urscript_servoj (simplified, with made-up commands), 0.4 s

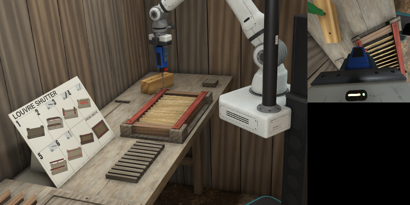R joints -20 29 96 0 54 96, 576 192 222, 0 0 -100, -97 -25 0, 42. Torso joints 529. Base. Camera -1087 1289 769, 79 -49 -36, -55 -83 -7
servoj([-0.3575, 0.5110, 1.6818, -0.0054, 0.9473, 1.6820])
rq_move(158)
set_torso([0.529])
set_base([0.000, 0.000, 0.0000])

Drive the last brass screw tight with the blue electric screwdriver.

servoj([-0.3569, 0.5227, 1.6866, -0.0043, 0.9303, 1.6815])
rq_move(185)
set_base([0.000, 0.000, -0.0006])
